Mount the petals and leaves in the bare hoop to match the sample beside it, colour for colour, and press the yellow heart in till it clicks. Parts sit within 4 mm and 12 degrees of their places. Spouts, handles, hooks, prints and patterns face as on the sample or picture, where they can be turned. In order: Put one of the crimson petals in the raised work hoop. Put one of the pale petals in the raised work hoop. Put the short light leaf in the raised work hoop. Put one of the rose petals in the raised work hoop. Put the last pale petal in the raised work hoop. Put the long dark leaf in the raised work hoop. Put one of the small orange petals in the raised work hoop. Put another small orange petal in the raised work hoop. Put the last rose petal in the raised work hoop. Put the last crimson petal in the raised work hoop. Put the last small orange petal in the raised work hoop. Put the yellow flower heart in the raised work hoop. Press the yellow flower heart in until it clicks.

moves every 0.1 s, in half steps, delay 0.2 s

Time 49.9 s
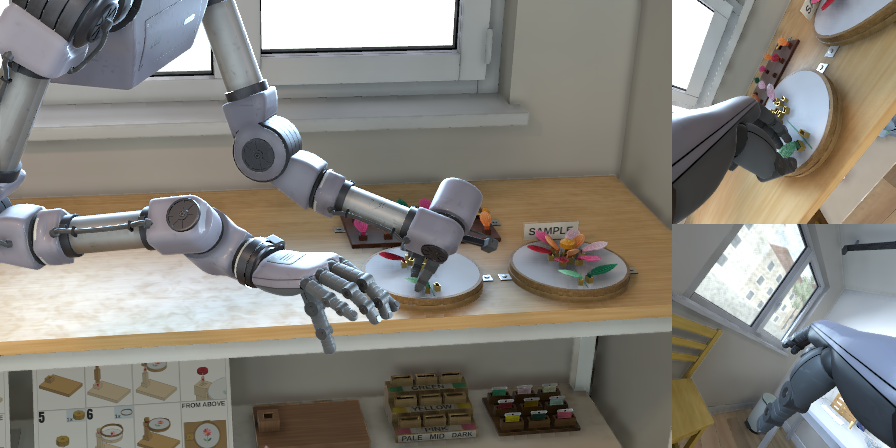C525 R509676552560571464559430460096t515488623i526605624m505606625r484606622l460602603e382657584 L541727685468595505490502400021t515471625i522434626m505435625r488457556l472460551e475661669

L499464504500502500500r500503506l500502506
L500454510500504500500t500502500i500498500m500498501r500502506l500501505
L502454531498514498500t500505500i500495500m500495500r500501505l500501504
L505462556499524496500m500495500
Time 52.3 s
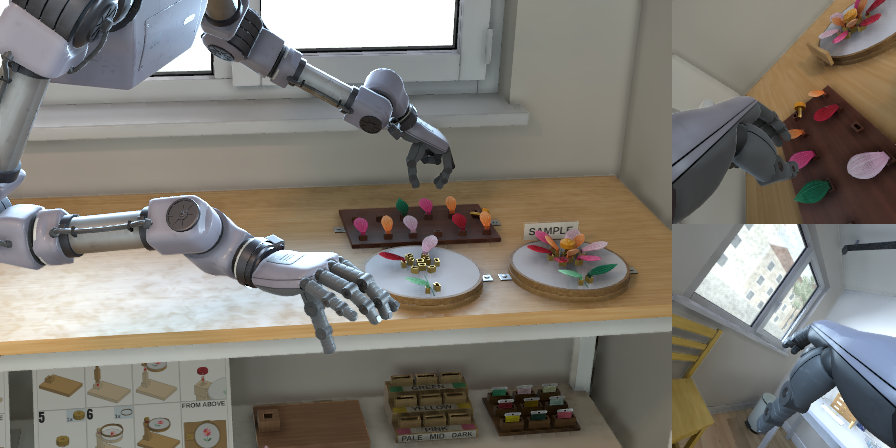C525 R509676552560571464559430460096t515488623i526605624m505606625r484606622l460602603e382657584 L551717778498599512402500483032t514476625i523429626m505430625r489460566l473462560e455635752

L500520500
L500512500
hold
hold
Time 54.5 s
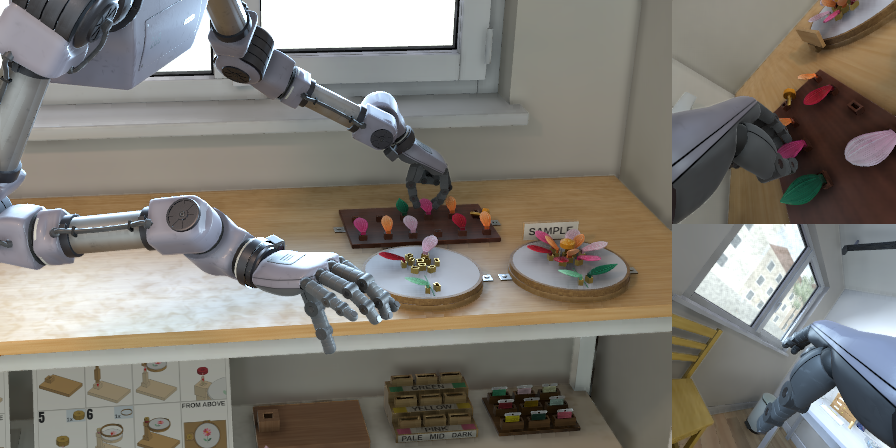C525 R509676552560571464559430460096t515488623i526605624m505606625r484606622l460602603e382657584 L550729779499599511401500486022t515471624i522435625m505434625r489460564l473462558e461642744

Lr500500497l500500498
L500498502r500499497l500500498
L500490502
L500476502m500511496r500499497l500499498
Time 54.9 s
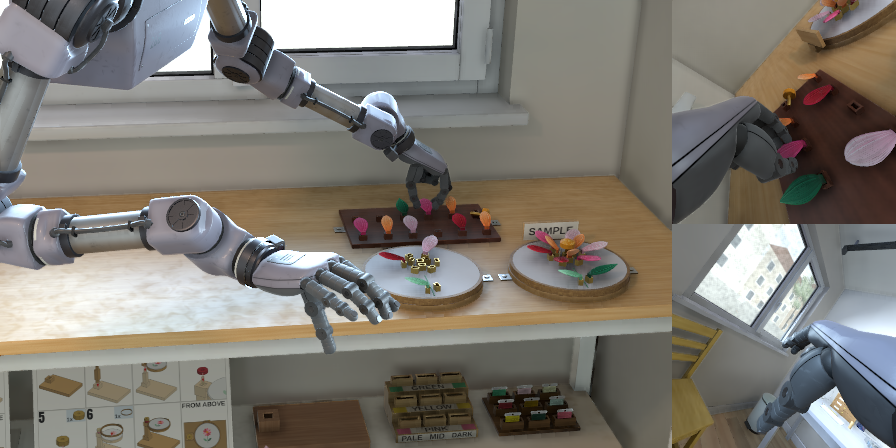C525 R509676552560571464559430460096t515488623i526605624m505606625r484606622l460602603e382657584 L550729779499599511401500486021t515471624i522435625m505434625r489460560l473462555e461642744

L500458500
L498446491500498500500
L493442472502492500500i499511497r500499499l500499498
L486446446504486501500
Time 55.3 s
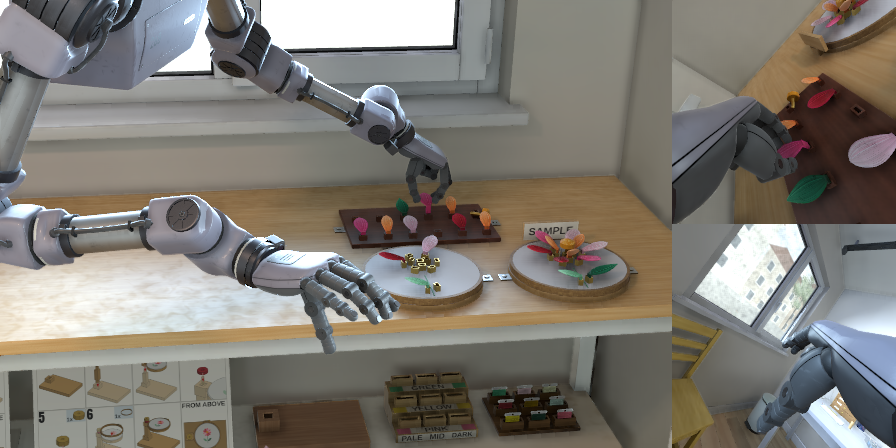C525 R509676552560571464559430460096t515488623i526605624m505606625r484606622l460602603e382657584 L550725779499599512401500486021t515471624i522435625m505434625r488459557l473461553e458640748

L479462420504482501500
L474476403506478501500
L472490395505474503500
L472496393505472503500
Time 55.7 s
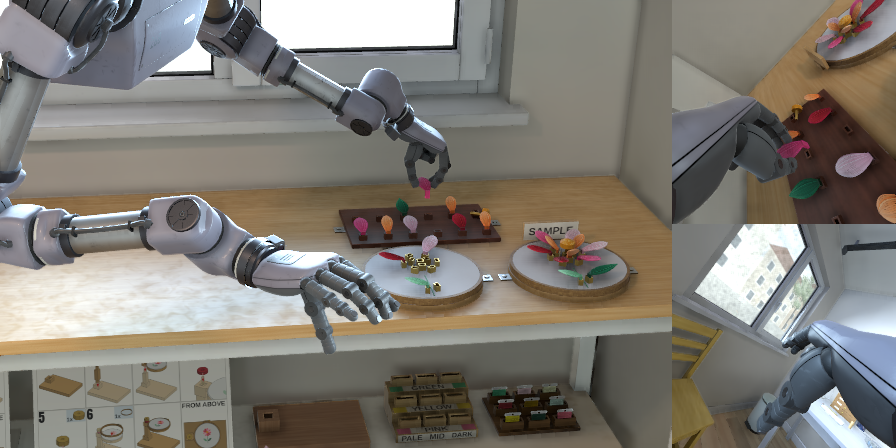C525 R509676552560571464559430460096t515488623i526605624m505606625r484606622l460602603e382657584 L548714770497599514402500478021t515471624i522435625m505434625r488458556l472460551e450634754

L474500393507472504500
L474502393507474504500
L474502393507474504500
L475502401505476505500
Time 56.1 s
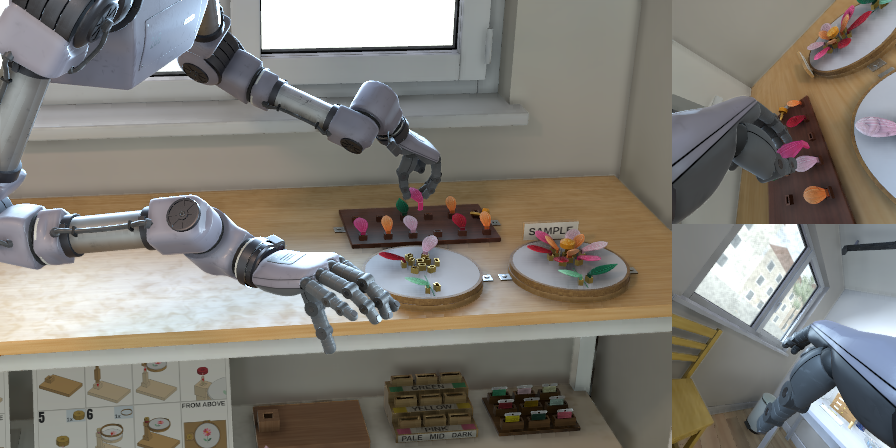C525 R509676552560571464559430460096t515488623i526605624m505606625r484606622l460602603e382657584 L542712749493598518408501460021t515471624i522435625m505434625r488458556l472460551e444646742

L477506412505478505500
L482510427505482503500
L488522449504488503500
L493530472502494502500
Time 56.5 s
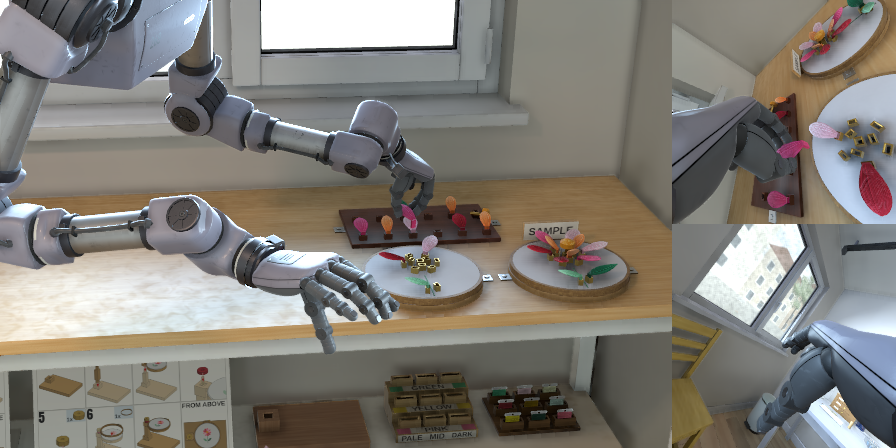C525 R509676552560571463559430460096t515488623i526605624m505606625r484606622l460602603e382657584 L536713729487597521417500445021t515471624i522435625m505434625r488458556l472460551e441660718

L497532493
L498530500
L500520500
L502512500
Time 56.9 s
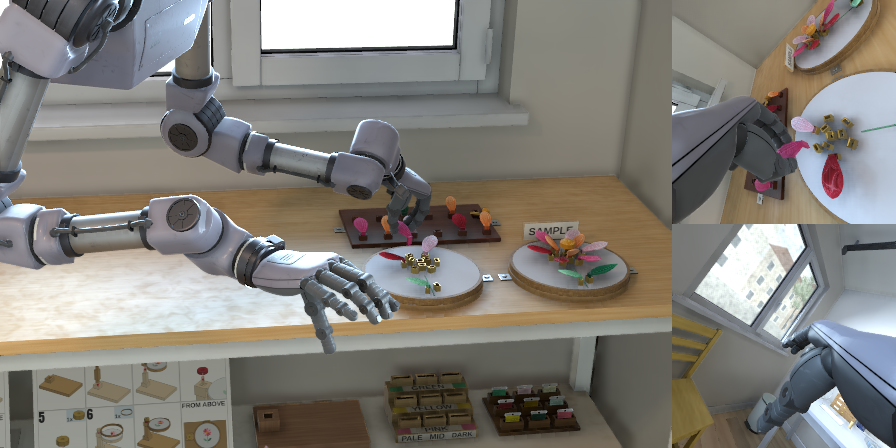C525 R509676552560571464559430460096t515488623i526605624m505606625r484606622l460602603e382657584 L534718721484596522420500440021t515471624i522435625m505434625r488458556l472460551e441664706

hold
hold
hold
hold
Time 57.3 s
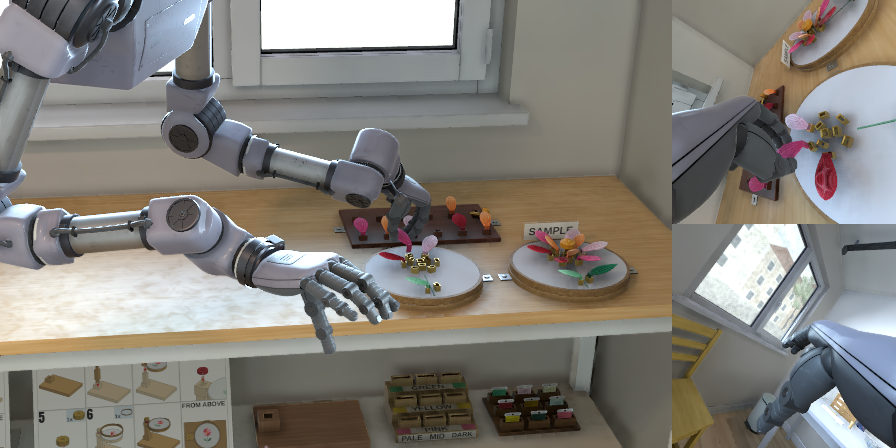C525 R509676552560571464559430460096t515488623i526605624m505606625r484606622l460602603e382657584 L535721722484596522420500440021t515471624i522435625m505434625r488458556l472460551e442664705

hold
L498502500500498500500
L498504500500496500500
L500506498
L502506498t504477492r500499500l500499500
L500504500
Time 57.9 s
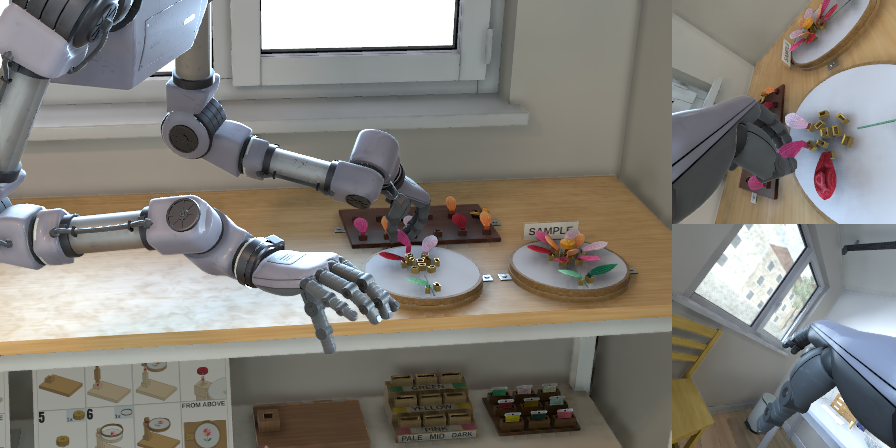C525 R509676552560571464559430460096t515488623i526605624m505606625r484606622l460602603e382657584 L534721722484596521421500438021t515471624i522435625m505434625r488458556l472460551e442664705

L500504502
L500504502
hold
L500504500505498503500
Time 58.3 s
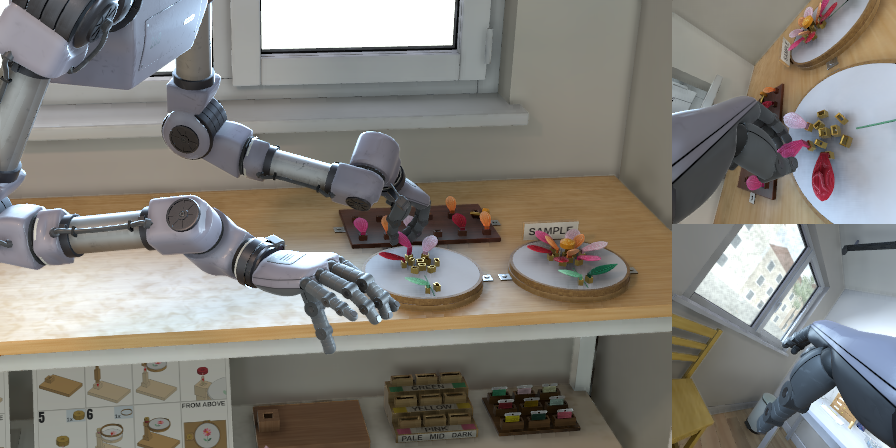C525 R509676552560571464559430460096t515488623i526605624m505606625r484606622l460602603e382657584 L535722722484596521421500438021t516471624i522435625m505434625r488457556l472460551e442664705

L500504498509498508500
L503504496511500508500
L503504496509500508500
hold
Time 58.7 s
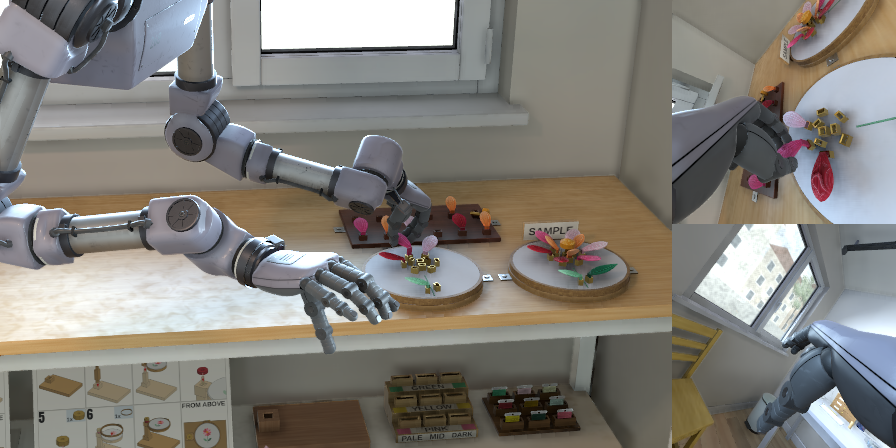C525 R509676552560571464559430460096t515488623i526605624m505606625r484606622l460602603e382657584 L535723721481595525422500438021t516471624i522435625m505434625r488457556l472460551e443665703

hold
hold
hold
Lt502478492i499512496
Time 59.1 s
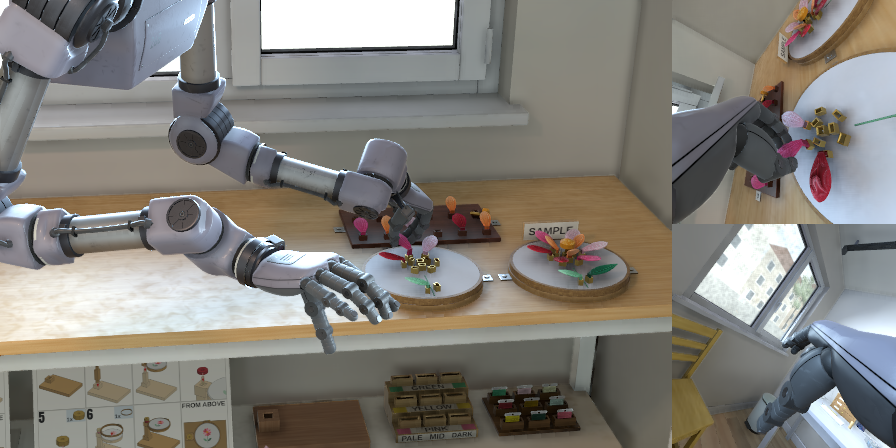C525 R509676552560571464559430460096t515488623i526605624m505606625r484606622l460602603e382657584 L535723721478594528422500438021t516471624i522435625m505434625r488457556l472460551e445665701

hold
hold
L500504500504500503500t503472489i499515495m500514494
L500504498505500505500t503471489m500515494
L501506496507500505500t503470488
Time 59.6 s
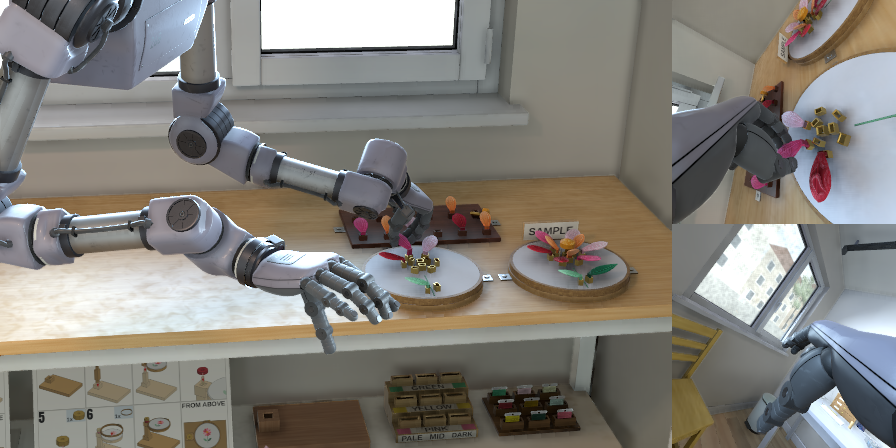C525 R509676552560571464559430460096t515488623i526605624m505606625r484606622l460602603e382657584 L535723721478594528422500438021t515471624i522435625m505434625r488457556l472460551e445665701

L500508498505500503500i499515495
L500510500
L500510500
hold
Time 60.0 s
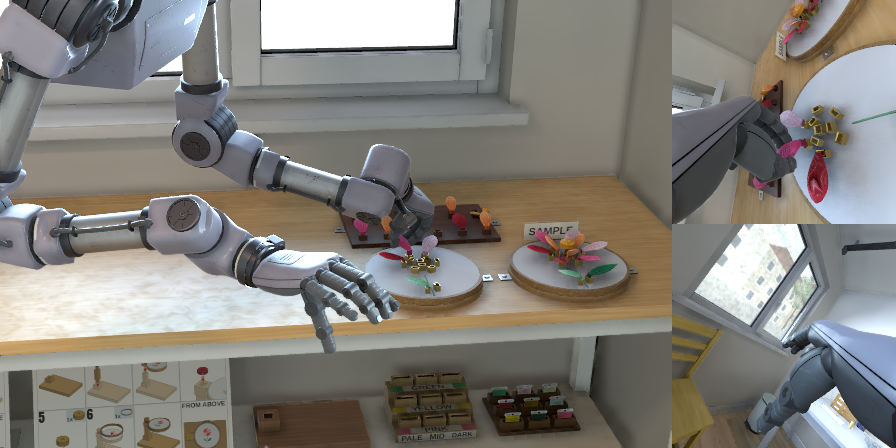C525 R509676552560571464559430460096t515488623i526605624m505606625r484606622l460602603e382657584 L535724721476592532422501438021t514470624i522435625m505434626r488457556l472460551e447666699

L498508498
hold
hold
hold
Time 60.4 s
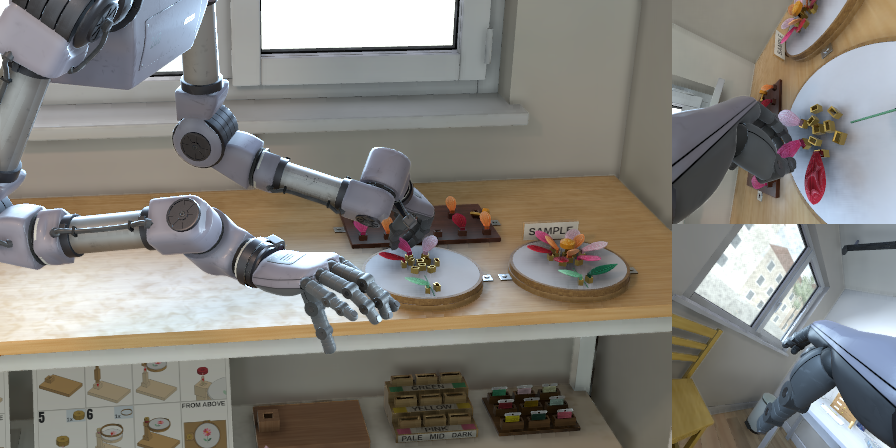C525 R509676552560571464559430459096t515488623i526605624m505606625r484606622l460602603e382657584 L535725721476592532422501438021t514470624i522435625m505434626r488457556l472460551e447666698

hold
hold
L500500498t506471488m500516492
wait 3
Lt504473490i499514496m500514494
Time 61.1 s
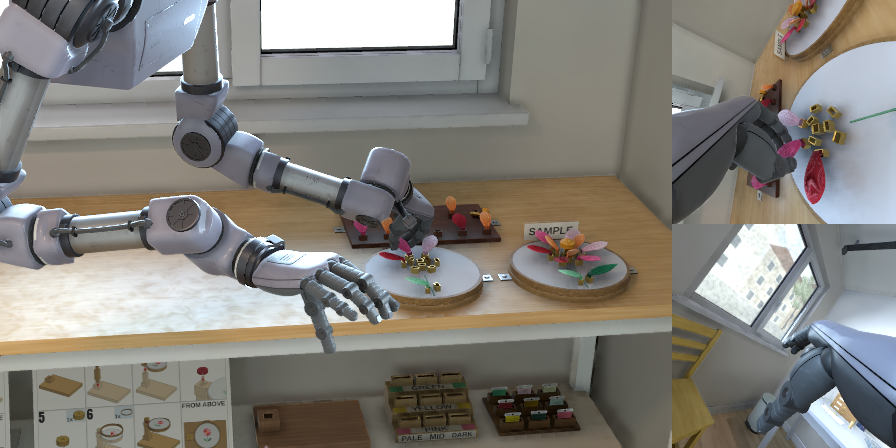C525 R509676552560571464559430460096t515488623i526605624m505606625r484606622l460602603e382657584 L535725721476592532422501438021t515470624i522435625m505434625r488457556l472460551e447666698

Lt502488497i500506499m500507498
L500504500t500501500i500499500m500500501
Lm500499500
Li500499500
L500500498t501500500i500499500m500499499
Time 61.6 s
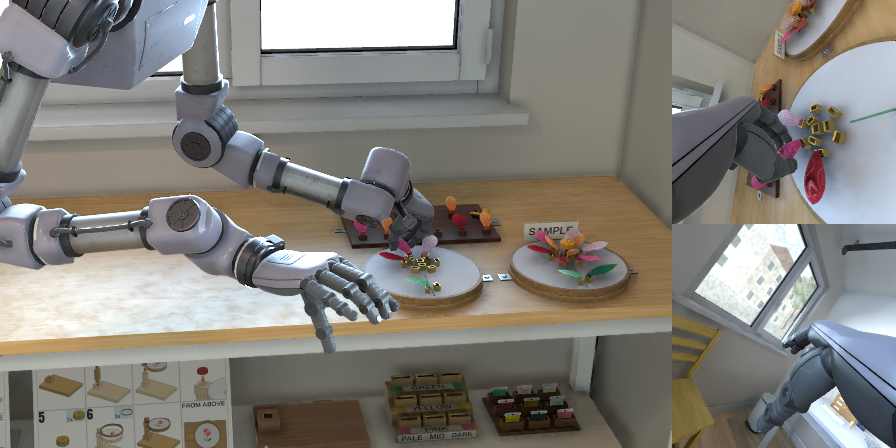C525 R509676552560571464559430460096t515488623i526605624m505606625r484606622l460602603e382657584 L535726721476592532422500438024t514472624i522434625m505433626r488457556l472460551e447666698

Lt500501500i500498500
Lt500501500m500499500
Li500499500m500499500
L500490500i500501500
L500480500t500501500i500501500m500501500r500502503l500501503
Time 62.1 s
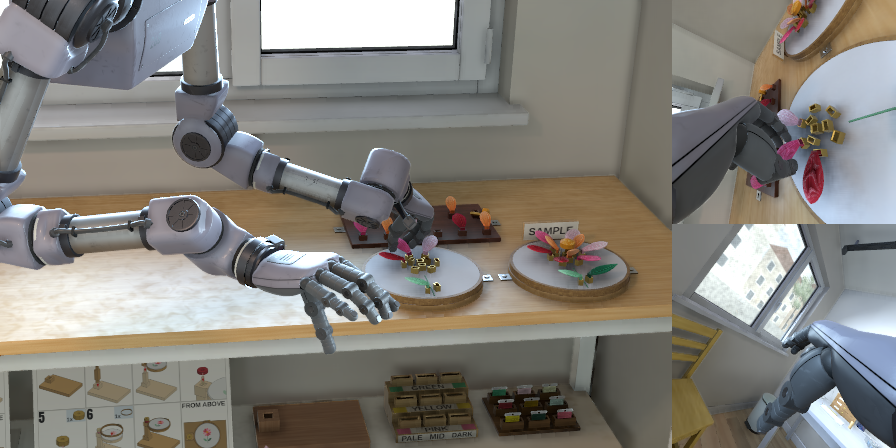C525 R509676552560571464559430460096t515488623i526605624m505606625r484606622l460602603e382657584 L535726721476592531422500438027t515473624i522432625m505431625r488457556l472460551e447666698

L501464504500502500500r500501505l501502505
L502454511498504500500t500501500i500499500r500501505l501502506
L503454535495514497500t500503500i500497500m500498500r500501505
L508464563489526492500r500501505l500501503
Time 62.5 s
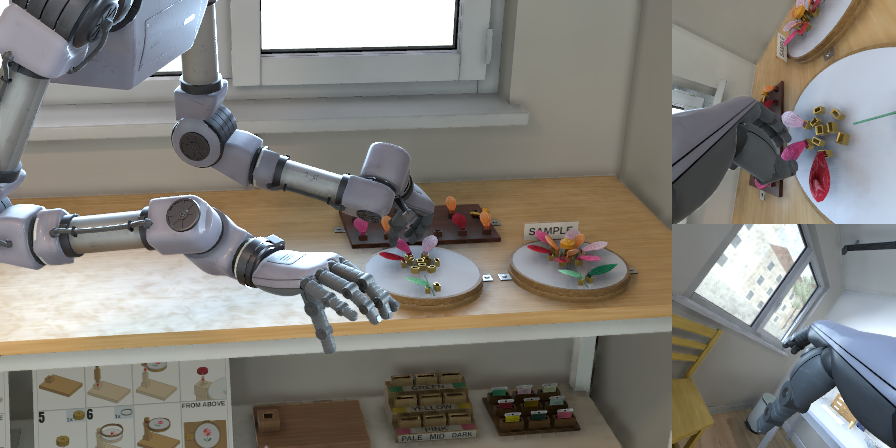C525 R509676552560571464559430460096t515488623i526605624m505606625r484606622l460602603e382657584 L535722721476592532421501438027t515474624i522433625m505431625r488458559l473461554e447666699

L511478590484536491500r500501504
L515490607478544489500
L517500609476544489500l500500501
L516506605475544491500
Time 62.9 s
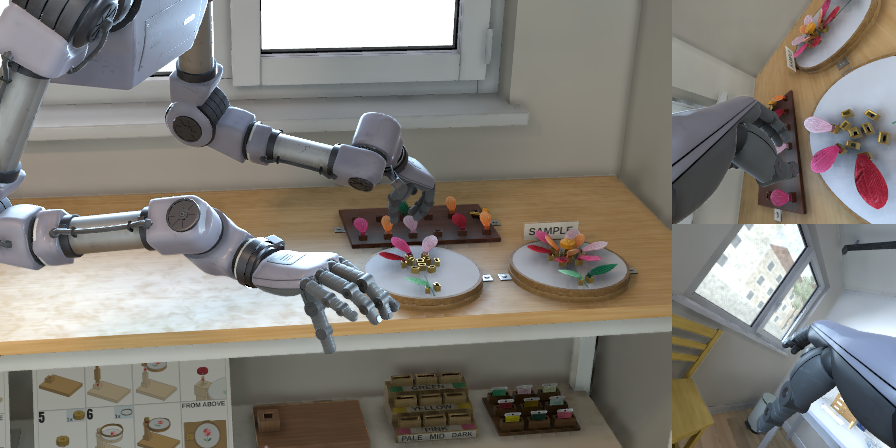C525 R509676552560571464559430460096t515488623i526605624m505606625r484606622l460602603e382657583 L537715732485595528412500452032t515477624i523430625m505430626r489459565l473463559e442660718

L512518582479534494500
L510530561484524497500
L506538534490514498500
L503536515
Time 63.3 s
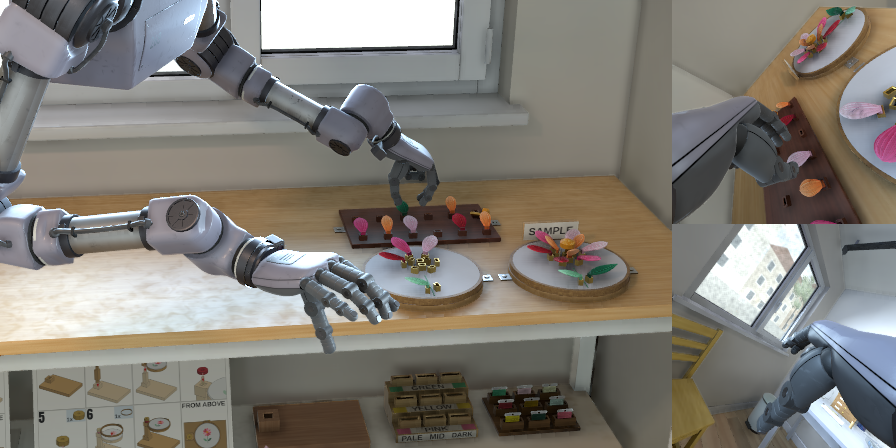C525 R509676552560571464559430459096t515488623i526605624m505606625r484606622l460602603e382657583 L540716752496599515402500480032t515477624i523430625m505430626r489460566l473463560e442639748

L499528504
L498516500
L500508500
hold
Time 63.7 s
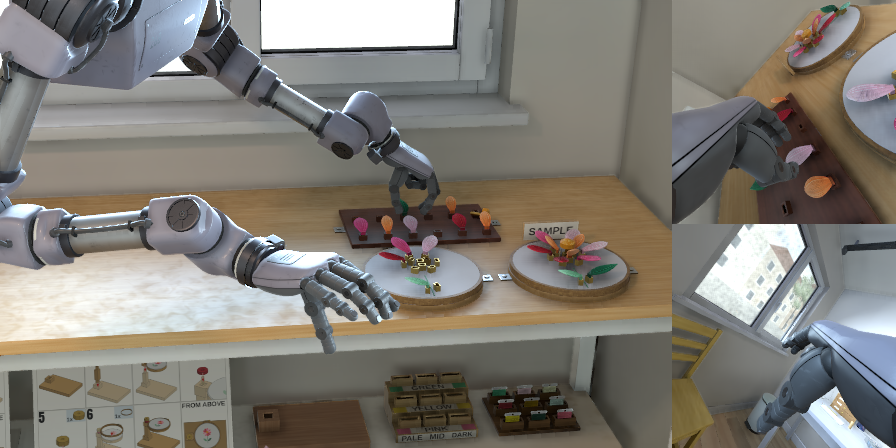C525 R509676552560571464559430460096t515488623i526605624m505606625r484606622l460602603e382657584 L541723757498599511401500486032t515477624i523430625m505430626r489460566l473463560e444641747

hold
hold
hold
L500504500
L502508500
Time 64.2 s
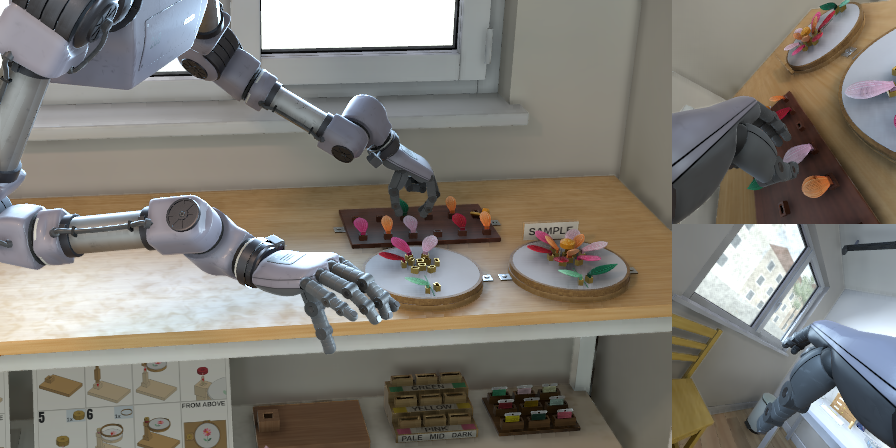C525 R509676552560571464559430460096t515488623i526605624m505606625r484606622l460602603e382657584 L541724757498599511401500486032t515477624i523430625m505430626r489460566l473463560e444642746

L502514500500500498500
L502518500
L500520500
L500516500t500499500i500502500m500502500
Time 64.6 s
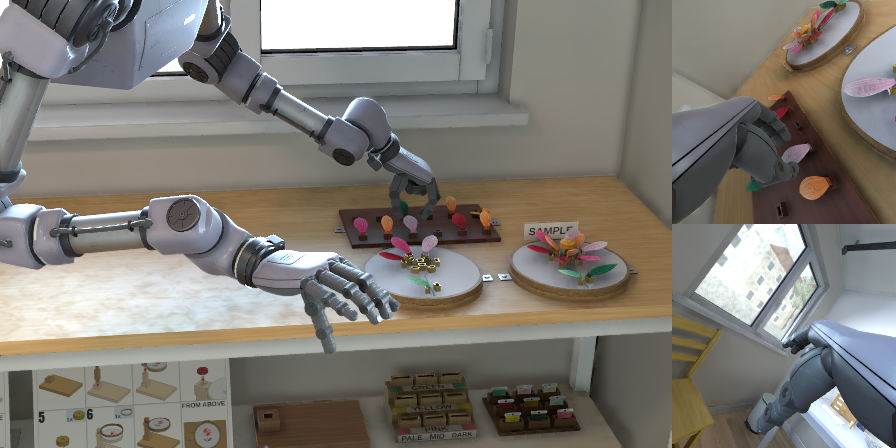C525 R509676552560571464559430460096t515488623i526605624m505606625r484606622l460602603e382657584 L541726757499599512401500486032t515477624i523430625m505430626r489460566l473463560e444643745

L500512500t500495500i500505500m500505500
L500506500m500505500
Lt500496500i500505500m500506500
Lt500501500i500505500m500501500
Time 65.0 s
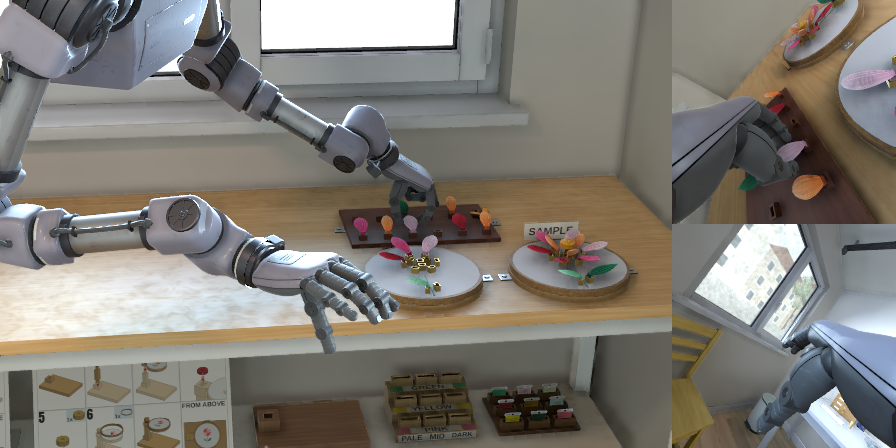C525 R509676552560571464559430460096t515488623i526605624m505606625r484606622l460602603e382657584 L541729757499599511401501486026t515474624i522433625m505433626r489460566l473463560e445645742

Lt501496499i500502499m500502499
Lt501487497i500504498m500506497r500500498l500500498
Lt502478494i499508497m500510496r500500497
Lt502476493i499510497m500511496r500500497l500500497
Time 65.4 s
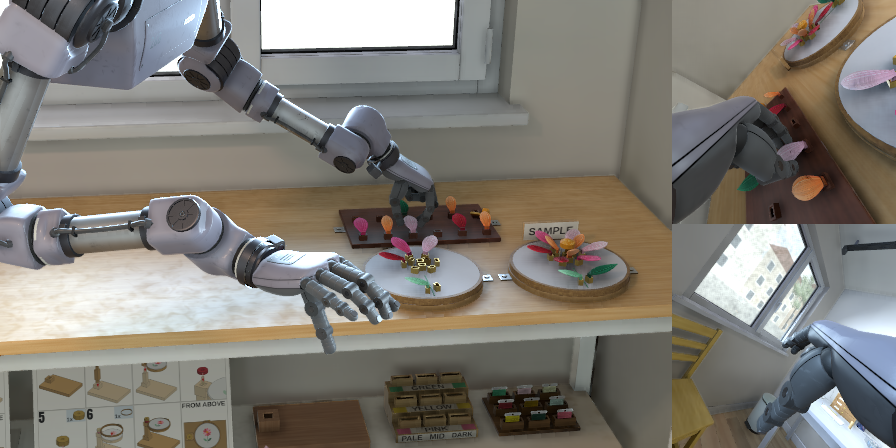C525 R509676552560571464559430460096t515488623i526605624m505606625r484606622l460602603e382657584 L542729757499599512401501486024t515474624i522436625m505435626r489460566l473463560e445646742

Li499511497r500500497
Lr500500497l500500498
Lm500512495l500500498
L500490502r500499497l500500498
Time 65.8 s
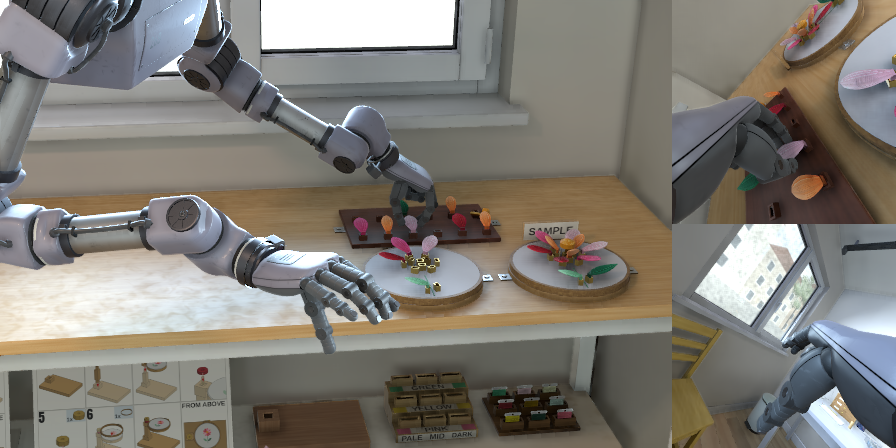C525 R509676552560571464559430460096t515488623i526605624m505606625r484606622l460602603e382657584 L541729757499599512401501486022t515472624i522436625m505435625r489459562l473463556e445646742

L500476502
L502458500r500499497l500499498
L503446496500504500500
L505440485500516500500
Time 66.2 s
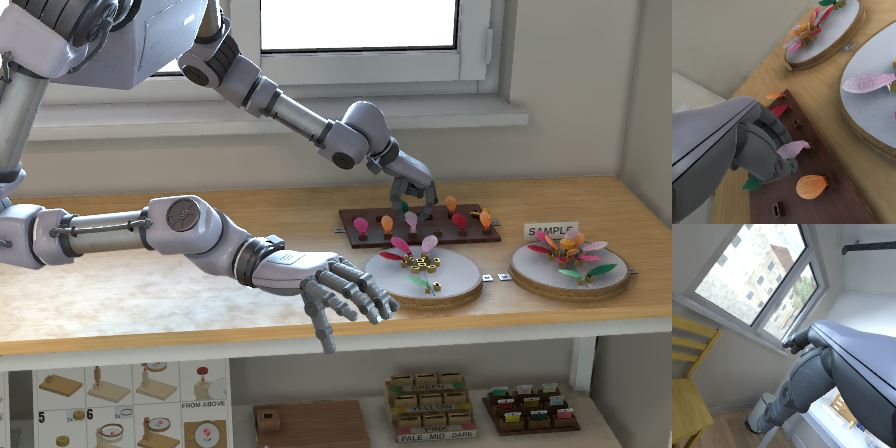C525 R509676552560571464559430460096t515488623i526605624m505606625r484606622l460602603e382657584 L541726757499599512401501486021t515472624i522436625m505435625r488459558l473462554e444644744

L508444471502530500500r500499499l500499498
L513458456504544499500
L517474446504552499500
L518490442504558499500
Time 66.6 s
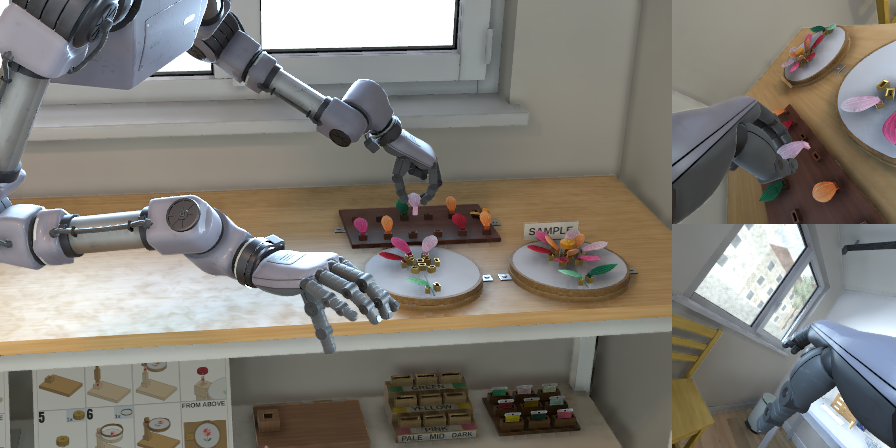C525 R509676552560571464559430460096t515488623i526605624m505606625r484606622l460602603e382657584 L543715753501599513400501500021t515472624i522436625m505435625r488458556l473461552e444635752

L520496443504560499500
L520500443505562497500
L518500442505560497500
L518500442505560497500
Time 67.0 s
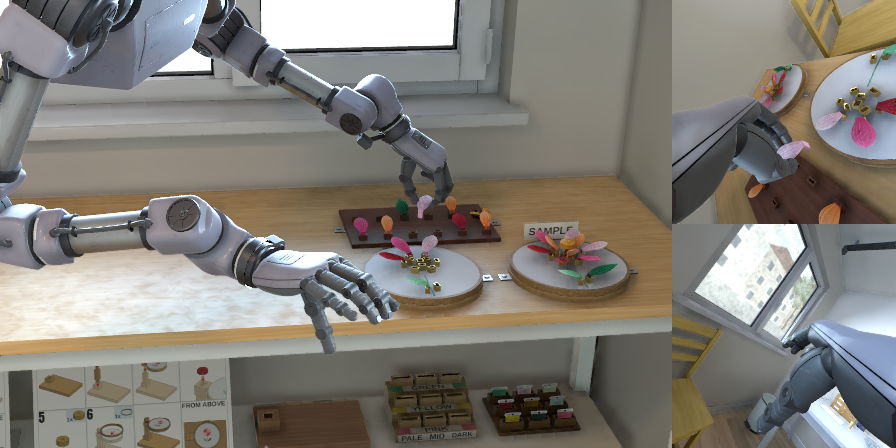C525 R509676552560571464559430460096t515488623i526605624m505606625r484606622l460602603e382657584 L547713741508599515408501540021t515472624i522436625m505435625r488457556l472461551e446633754

L518498442503560496500
L518500442503562496500
L517500444503560496500
L517500444503560495500
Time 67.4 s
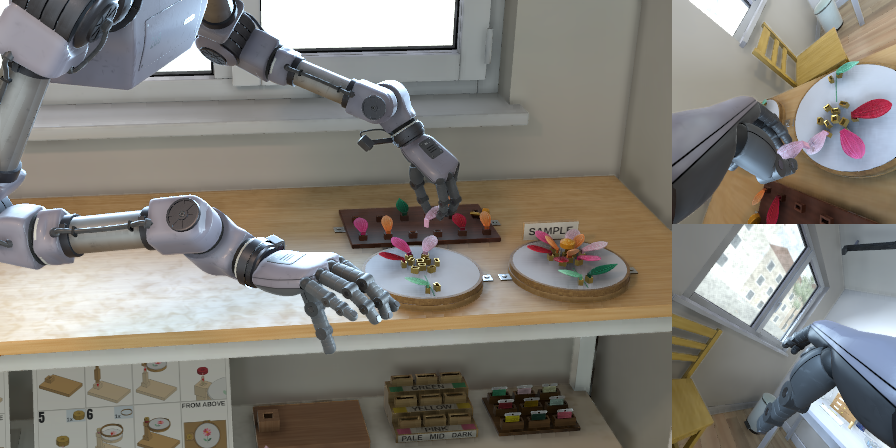C525 R509676552560571464559430460096t515488623i526605624m505606625r484606622l460602603e382657584 L551713729517598513433502574021t515472624i522436625m505435625r488457556l472461551e452636751

L517500446503558495500
L515504454501552496500
L514510462500544498500
L509520475500528498500
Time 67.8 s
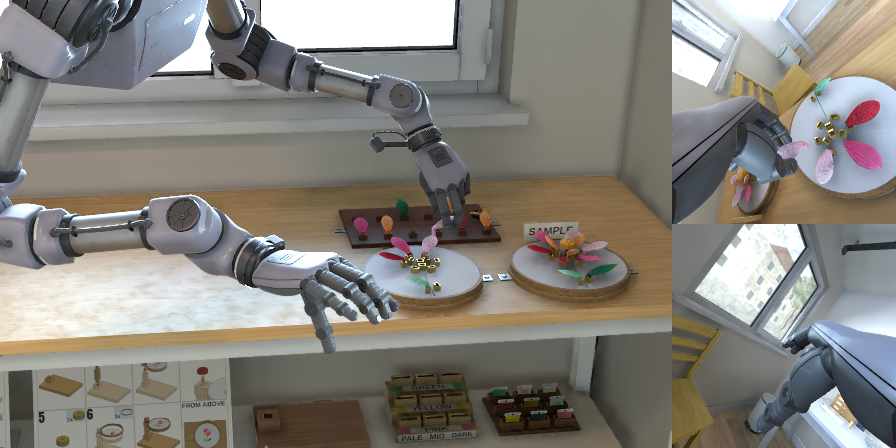C525 R509676552560571464559430460096t515488623i526605624m505606625r484606622l460602603e382657584 L554713718524597507468502595021t515472624i522436625m505435625r488457556l472461551e459641746

L503530484500516498500
L501532494
L502528500
L502520502
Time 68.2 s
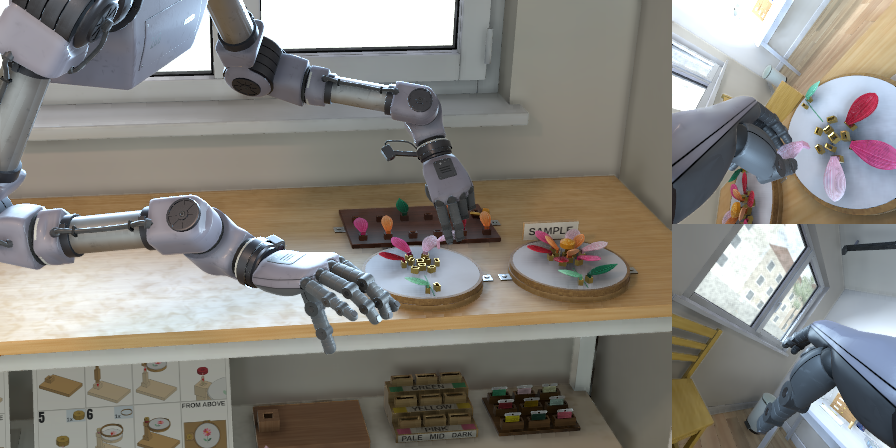C525 R509676552560571464559430460096t515488623i526605624m505606625r484606622l460602603e382657584 L556717713526596502486502599021t515472624i522436625m505435625r488457556l472461551e465647738

L498512502
L498504500
hold
hold
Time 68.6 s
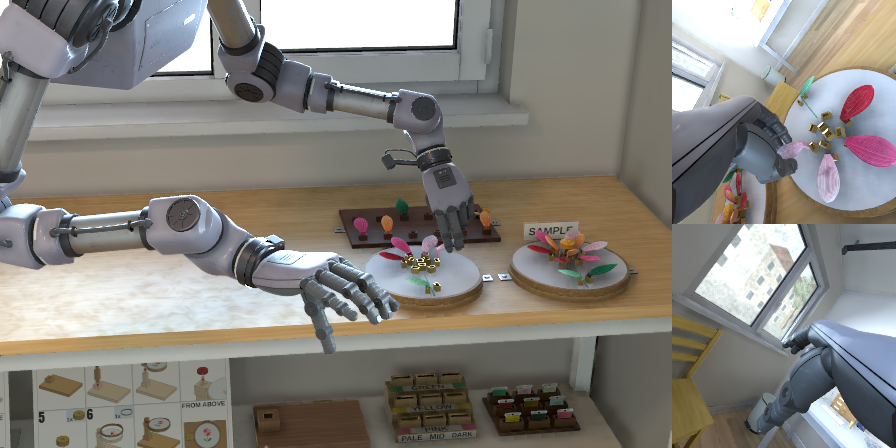C525 R509676552560571464559430460096t515488623i526605624m505606625r484606622l460602603e382657584 L556721713526596502486502599021t515472624i522436625m505435625r488457556l472461551e466649736

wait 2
L500502500500500502500
L500504502
L500506502
L500506500
L500506498
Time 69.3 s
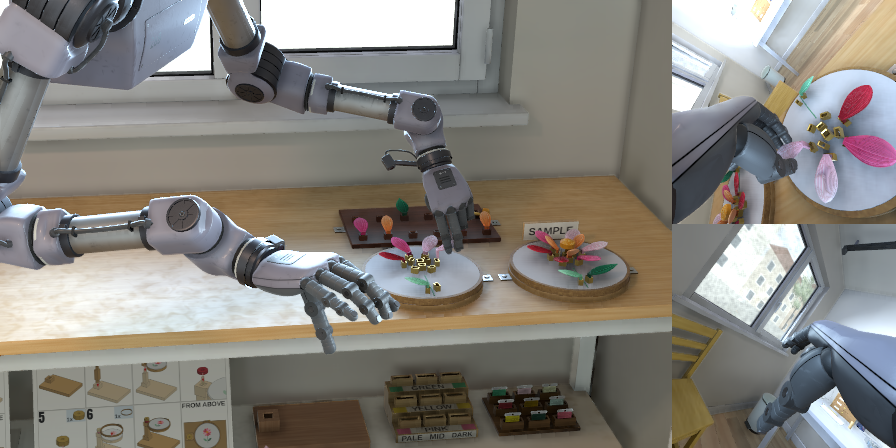C525 R509676552560571464559430460096t515488623i526605624m505606625r484606622l460602603e382657584 L556721713525597502486502599021t515472624i522436625m505435625r488457556l472461551e467649735

L502504498502500500500
L500504500
L500504500
L498504502501500494500
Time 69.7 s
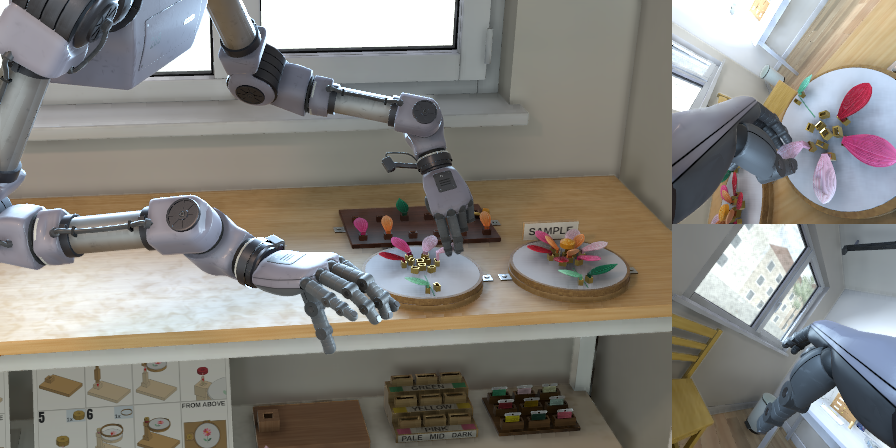C525 R509676552560571464559430460096t515488623i526605624m505606625r484606622l460602603e382657584 L556723713525597502486501599021t515472624i522436625m505435625r488457556l472461551e467649734

L498504502500500488500
L496504501501500486500
L496504499502500488500
hold
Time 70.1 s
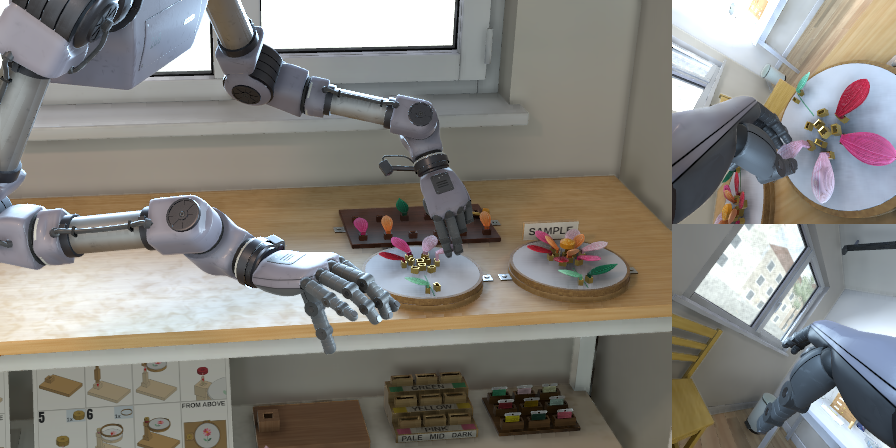C525 R509676552560571464559430460096t515488623i526605624m505606625r484606622l460602603e382657584 L556723713530595503486502599021t515472624i522436625m505435625r488457556l472461551e465649735

hold
hold
hold
hold
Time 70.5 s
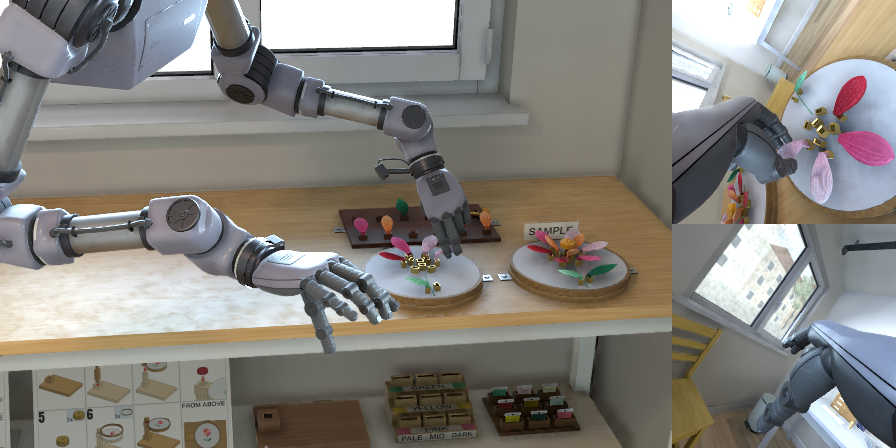C525 R509676552560571464559430460096t515488623i526605624m505606625r484606622l460602603e382657584 L555724713534594504486501599021t515472624i522436625m505435625r488457556l472461551e463649735

L500502500501500496500t502472490i499513496m500514495l500499500
L498506500502500492500t503470488m500514494
L498508500500500492500i499514496m500515494
L498508500499500494500i499514495
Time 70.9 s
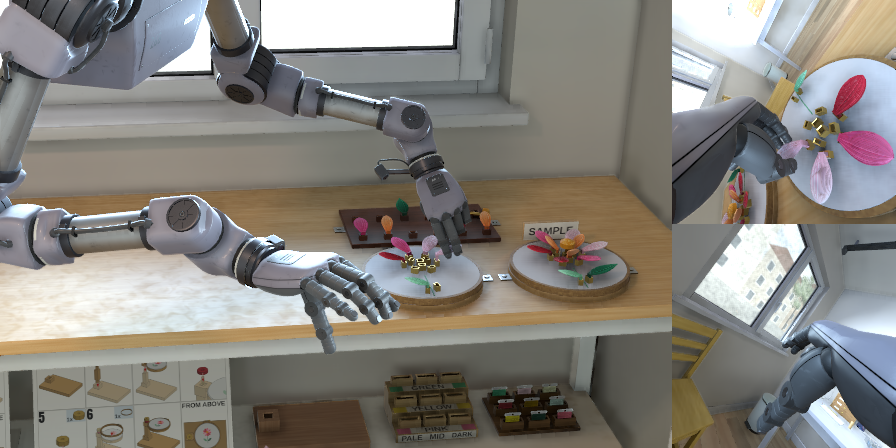C525 R509676552560571464559430460096t515488623i526605624m505606625r484606622l460602603e382657584 L555724713535593504486501599021t514472624i522436625m505435626r488457556l472460551e463649735

L498508502501500496500
L498510500
L498510500
L498508500t505472489m500517492
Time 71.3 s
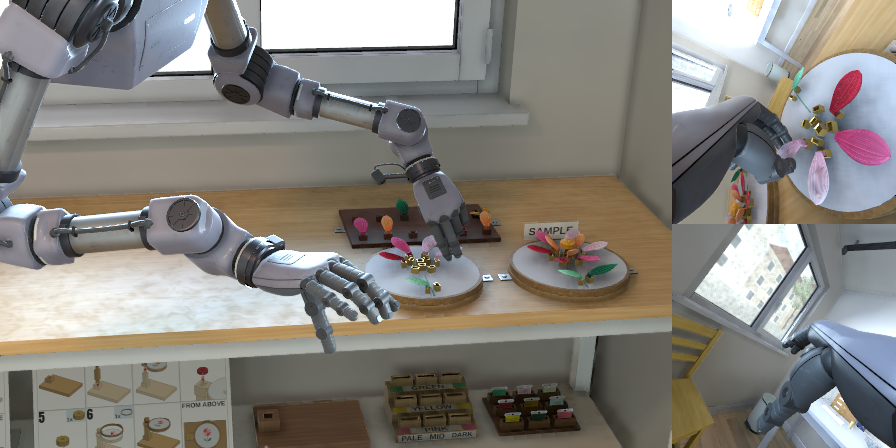C525 R509676552560571464559430460096t515488623i526605624m505606625r484606622l460602603e382657584 L555725713539592504486502599021t513471624i522436625m505434626r488457556l472460551e461650736

hold
hold
L498504500
hold
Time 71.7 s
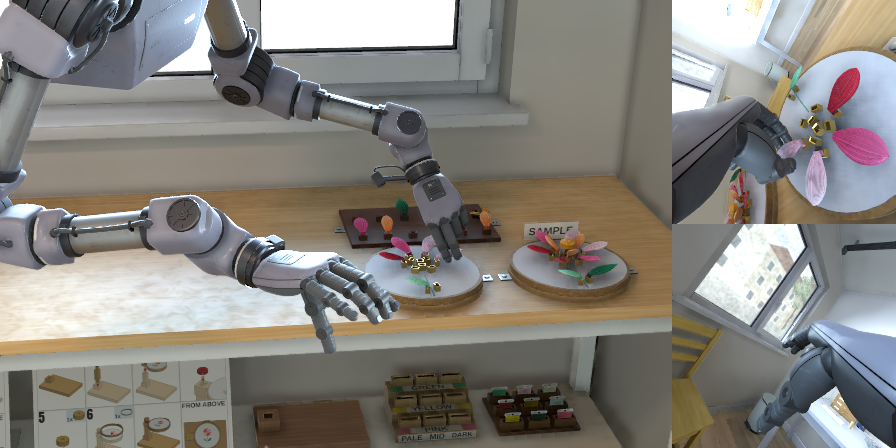C525 R509676552560571464559430460096t515488623i526605624m505606625r484606622l460602603e382657584 L555726713539592504486501599021t514471624i522436625m505434626r488457556l472460551e461650735

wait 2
Lt502485496i499507498m500509497
Lt499500500i500501500m500501500
Lt500501500i500499500m500499500
hold
Lt501500500i500499500m500499500
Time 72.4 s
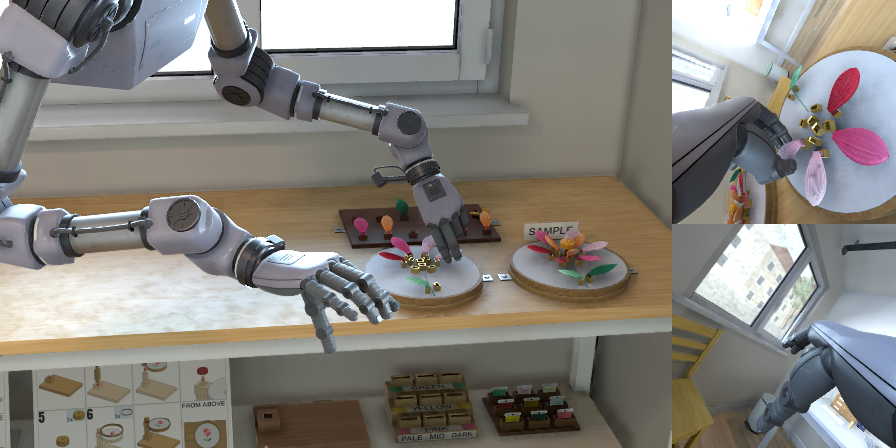C525 R509676552560571464559430460096t515488623i526605624m505606625r484606622l460602603e382657584 L555726713539592504486501599024t513473624i522435625m505434627r488457556l472460551e461650735

Li500499500
L500500500t501501500i500498500m500498500
L500498500
L500492500i500501500
L500484500i500501500m500500499r500501504l500501503
L500472502i500499500m500501499r500502506l501502505
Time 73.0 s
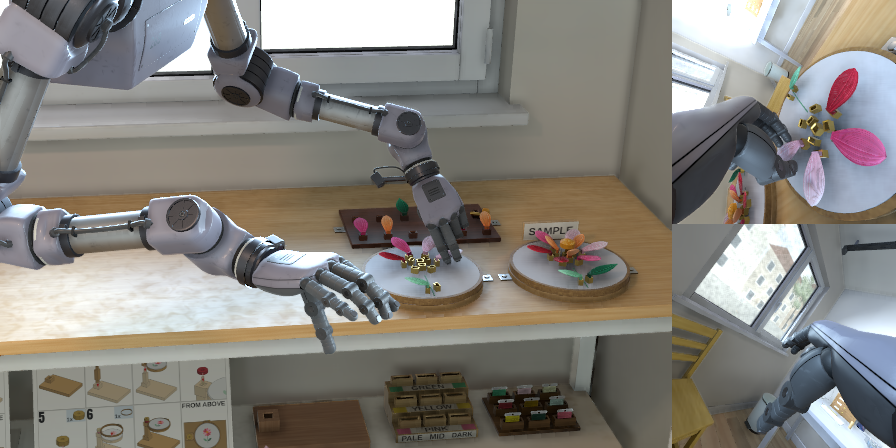C525 R509676552560571464559430460096t515488623i526605624m505606625r484606622l460602603e382657584 L555726713539592504486501599028t514474624i522433625m505431626r488457556l472460551e461650735

L499458504500498500500r500502507l501502506
L497454516500490502500t501502500i500497500m500499500r500501505
L492460531499478504500r500501504l500500503
L488472551498464508500l500500502
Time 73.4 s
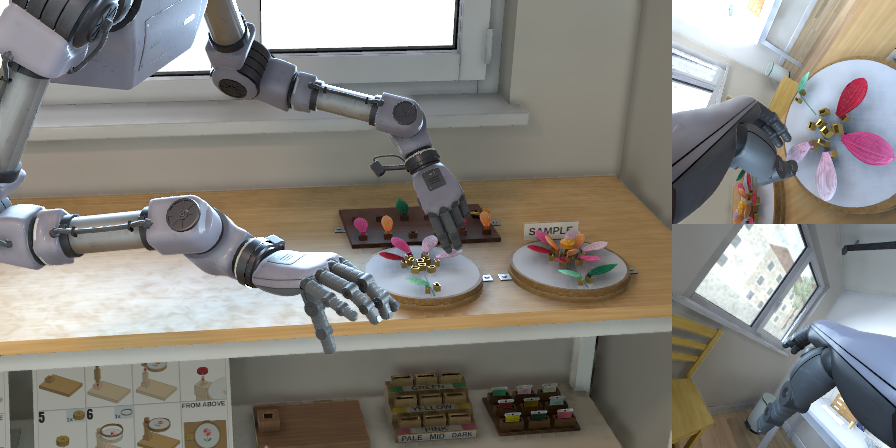C525 R509676552560571464559430460096t515488623i526605624m505606625r484606622l460602603e382657584 L555719714539592505485501599028t514474624i522432625m505431626r489460563l473462557e460648738

L483484566496452509500
L483494574496446509500
L480498578496442509500
L480500578494442509500
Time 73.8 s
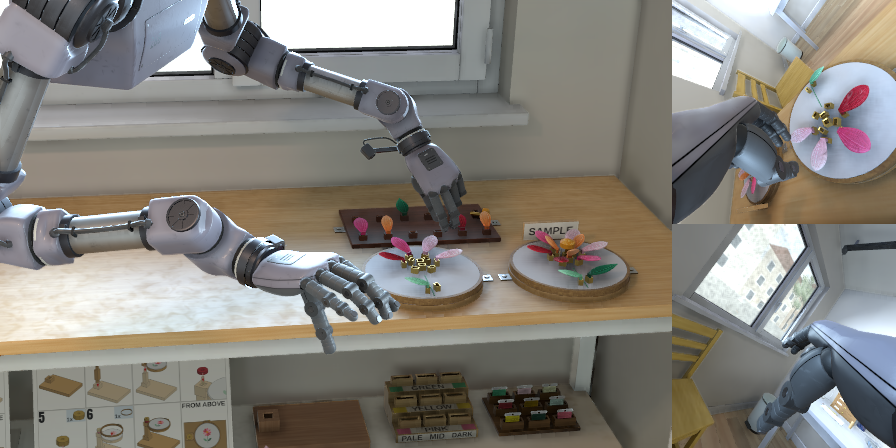C525 R509676552560571464559430460096t515488623i526605624m505606625r484606622l460602603e382657584 L552714725531594513458501591031t515476624i523430625m505430626r489460566l473462559e455640748

L480500582492442509500
L481500584493442507500
L482500582493442507500
L480500580491442506500
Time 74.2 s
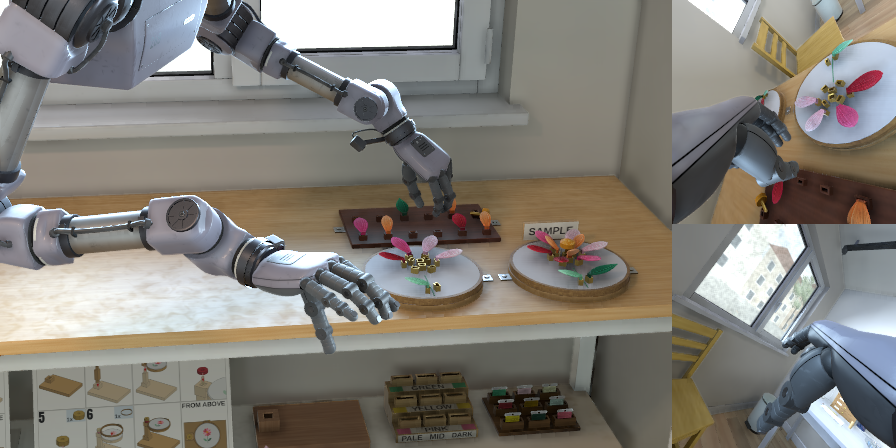C525 R509676552560571464559430460096t515488623i526605624m505606625r484606622l460602603e382657584 L548714742518597519426501567031t515476624i523430625m505430626r489460566l473462559e450632755

L479500584491442504500
L482500582489442504500
L481502584489440502500
L482506578489444502500
